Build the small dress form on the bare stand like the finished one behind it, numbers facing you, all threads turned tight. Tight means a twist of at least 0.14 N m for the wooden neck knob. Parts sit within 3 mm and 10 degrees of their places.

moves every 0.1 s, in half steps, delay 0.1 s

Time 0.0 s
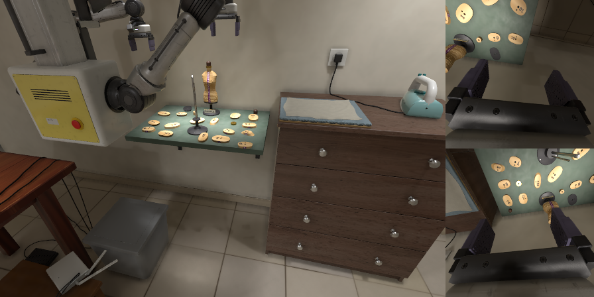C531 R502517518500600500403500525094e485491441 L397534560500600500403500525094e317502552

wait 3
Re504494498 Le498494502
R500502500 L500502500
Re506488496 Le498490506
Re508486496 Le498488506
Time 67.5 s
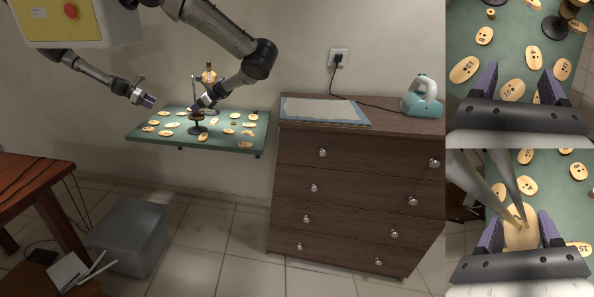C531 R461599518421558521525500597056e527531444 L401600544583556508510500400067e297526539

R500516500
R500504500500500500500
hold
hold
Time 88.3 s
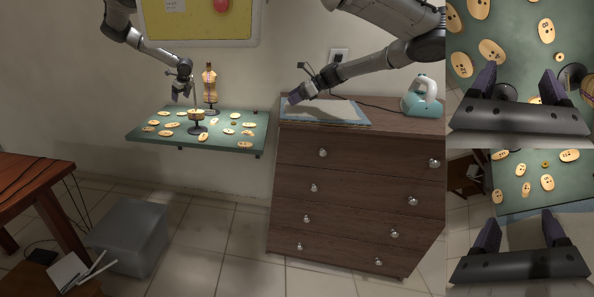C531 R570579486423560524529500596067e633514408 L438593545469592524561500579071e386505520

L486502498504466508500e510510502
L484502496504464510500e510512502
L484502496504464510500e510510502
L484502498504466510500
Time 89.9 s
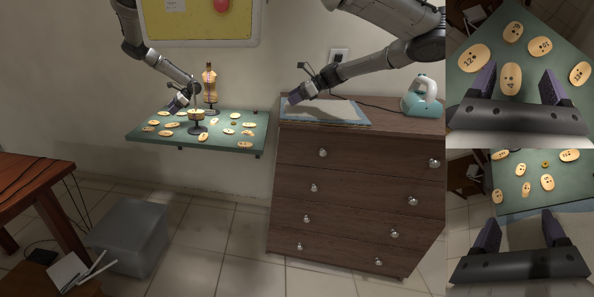C531 R570579486423560524529500596067e633514408 L425608534424562480474500597071e403523520

L504520492498490504500
L502508496
hold
L500500500
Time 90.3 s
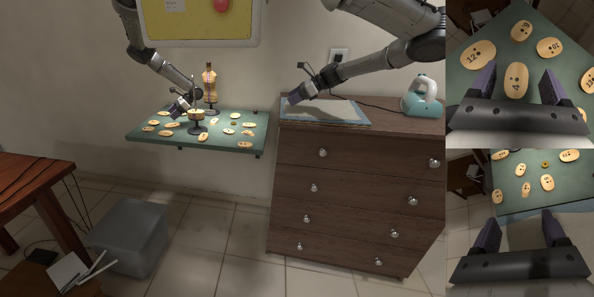C531 R570579486423560524529500596067e633514408 L425612532423559475469500595071e408528519

hold
hold
hold
L494520500
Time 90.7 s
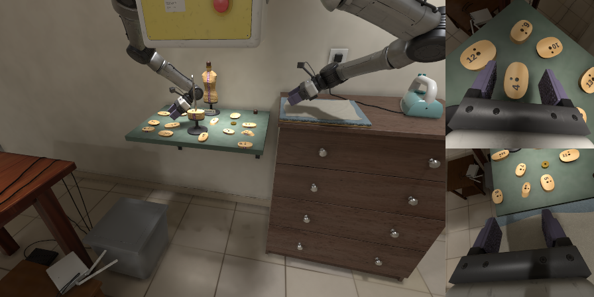C531 R570579486423560524529500596067e633514408 L425612532423559475469500595071e408527519

L490540498500502500497
L492552496
L498550498
L500538502
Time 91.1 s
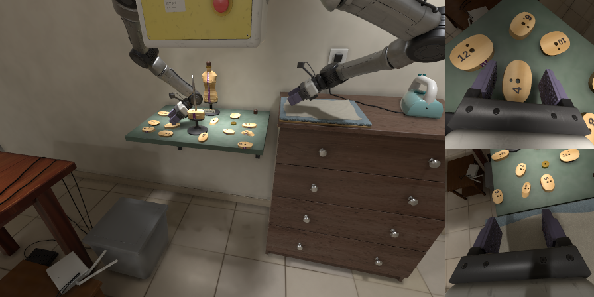C531 R570579486423560524529500596067e633514408 L424621532423559475470500595068e411532517

L500526502
L500512500
L500504498500500500500
hold
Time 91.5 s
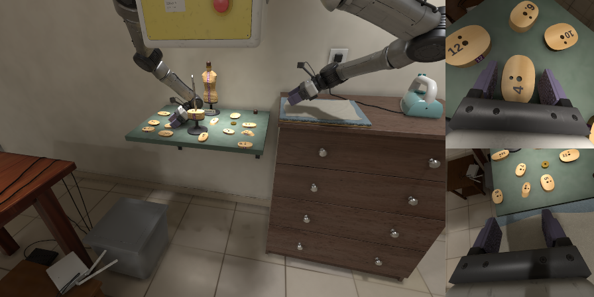C531 R570579486423560524529500596067e633514408 L424625532423559475470500595068e415535515

L500502500500500500497
hold
hold
L500502498500500500497
hold
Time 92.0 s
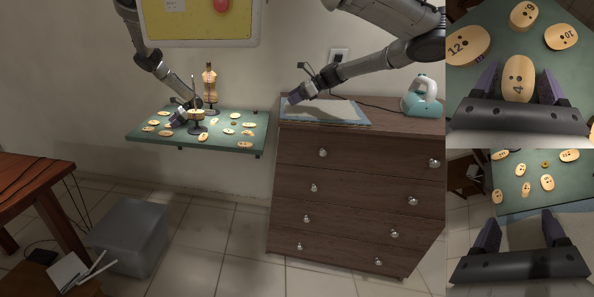C531 R570579486423560524529500596067e633514408 L424625532423559475470500595065e415535515

L500502498500500500497
hold
L500502500500500500497
hold
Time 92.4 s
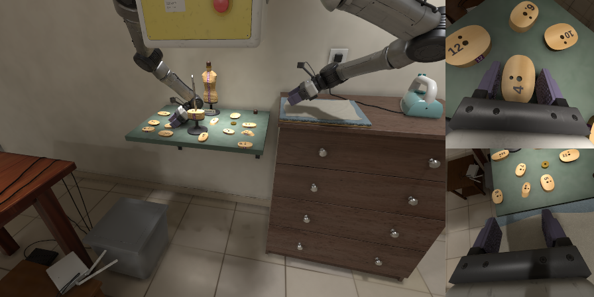C531 R570579486423560524529500596067e633514408 L424625532423559475470500595059e415536515

L500502500500500498497
hold
L500502498500500500500
hold
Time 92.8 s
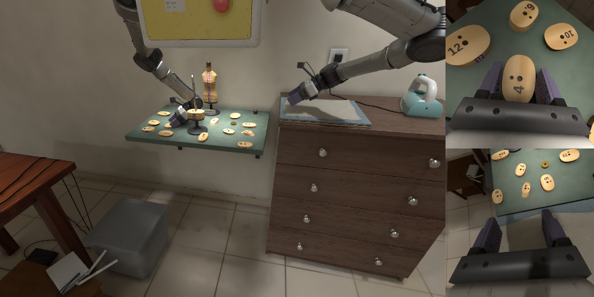C531 R570579486423560524529500596067e633514408 L424625532423559475470500595055e415535515

hold
L502492496500492498500
L504482494502482498500
L504478496502474496500
L506482496502468496500
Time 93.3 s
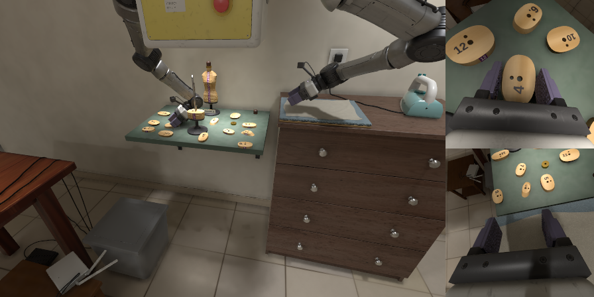C531 R570579486423560524529500596067e633514408 L424624532425559471464500593055e414535516

L508486494502464496500
L510488492502462496500e488492502
L508486494502462496500
L508486498502464498500
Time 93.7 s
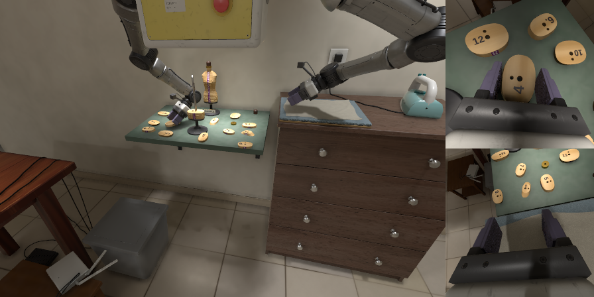C531 R570579486423560524529500596067e633514408 L426620530437562454441500581055e410533516

L510486496502464498500
L510486496502462498500
L508484498502462498500
L508482500502464498500
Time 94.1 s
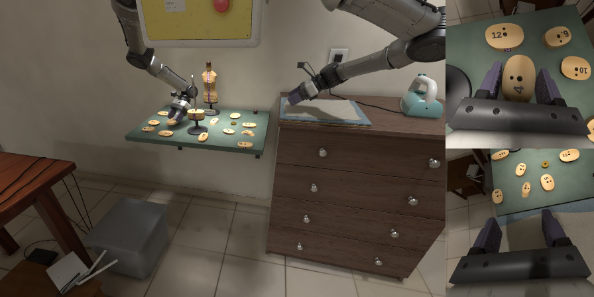C531 R570579486423560524529500596067e633514408 L428617529453564439421500561055e407532515

L510478500502464498500
L510476500502464500500
L508470502502464500500
L506466502500464500500
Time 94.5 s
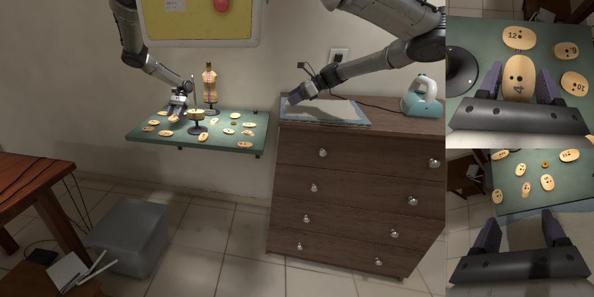C531 R570579486423560524529500596067e633514408 L430613530472566430407500537055e401531514

L504458500498462500500e458476494
L504448498498462500500
L504438494498464500500
L500430490496464500500
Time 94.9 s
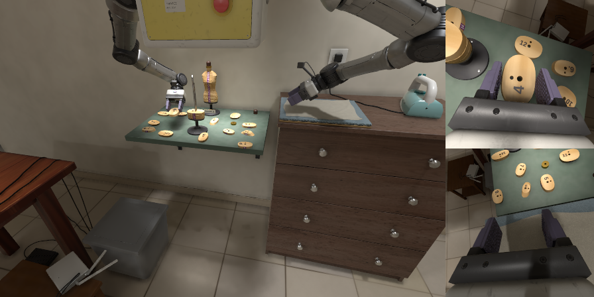C531 R570579486423560524529500596067e633514408 L431603530493566425400500510055e392526513

L498422484494462498500
L498414480494462498500
L496410476494464498500
L498408476494464498500
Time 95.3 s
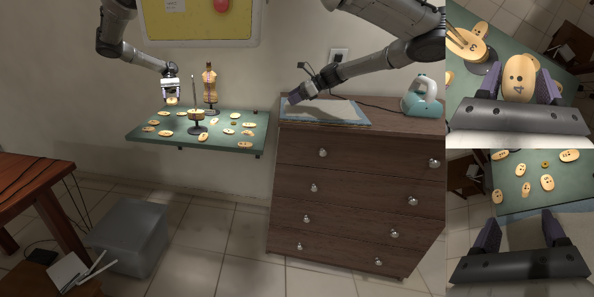C531 R570579486423559524529500596067e633514408 L431586526514564424402500482055e378518507

L498408480496464498500e438444464
L500412484496462498500e444442466
L504420492496462498500
L508428496498464500500
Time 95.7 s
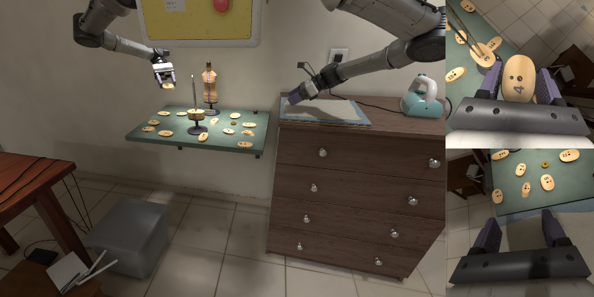C531 R570579486423559524529500596067e633514408 L431567522535561429410500455055e364506499

L514436500500464500500
L518444502500462498500
L526456500498462498500
L534466498498464498500
